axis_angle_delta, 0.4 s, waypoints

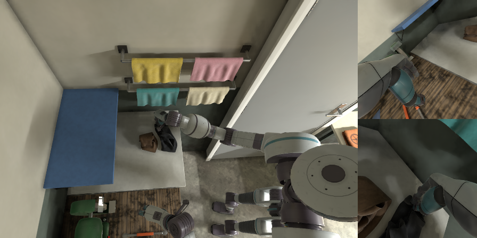R 695 -447 926, 1 0 -100, 63 -77 0, 0, tips 21 48 154, 35 61 154, 5 60 155. L 627 133 1041, 6 -1 -100, -98 16 -6, 62, tips 21 -17 153, 30 -99 154, 6 -99 154. Base. Camera 587 229 2227, -1 -49 -87, -99 -13 8

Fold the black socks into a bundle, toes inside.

right position: -0.2 0.7 3.4; rotation: -0.78 -0.62 -0.01 6.7; thumb: 0.3 2.9 -1.2; index: -0.6 -1.5 -0.8; middle: 0.1 -0.9 -0.5
left position: 0.0 0.0 0.0; gripper: 6.2; thumb: 0.0 0.0 0.0; index: 0.0 0.0 0.0; middle: 0.0 0.0 0.0
base: 0.0 0.0 0.0
